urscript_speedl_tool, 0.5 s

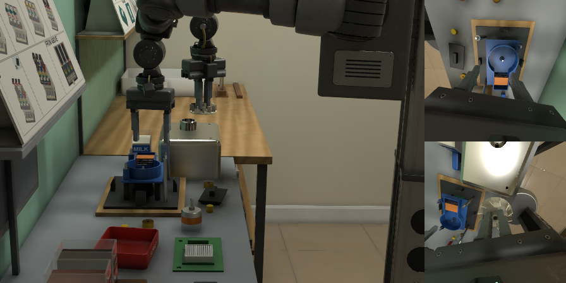R -18 353 1694, 0 100 0, 85 0 52, 14. L -144 407 1547, 1 100 0, -98 1 17, 66. Base. Camera 1333, 0 26 97, 100 -2 0

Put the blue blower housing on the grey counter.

speedl(in_tool([0.000, 0.000, 0.000, 0.00, 0.00, 0.00]), a=5) # right
rq_move(237) # right
speedl(in_tool([-0.072, 0.042, 0.051, 0.00, -0.01, -0.29]), a=5) # left
rq_move(95) # left
set_base([0.000, 0.000, 0.000])
